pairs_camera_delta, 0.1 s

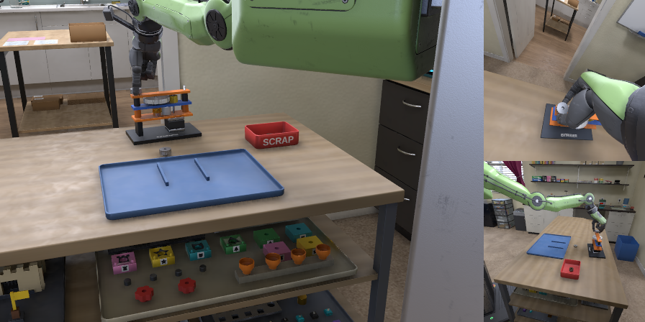R -250 -172 1187, -16 96 22, -9 -24 97, 12, tips 15 28 124, 15 66 125, 7 44 64, -10 42 57. Base. Camera 1245, -1 -93 -36

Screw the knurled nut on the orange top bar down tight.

position x=+2 y=+0 z=+0 rotation rx=+0.8 ry=+10.9 rz=+17.6 grip=-12 thumb thumb_x=+2 thumb_y=+8 thumb_z=-2 index index_x=+1 index_y=-6 index_z=-1 middle middle_x=+0 middle_y=+0 middle_z=+0 ring ring_x=+0 ring_y=+0 ring_z=+1 | base forward=+0 left=+0 turn_left=+0.0
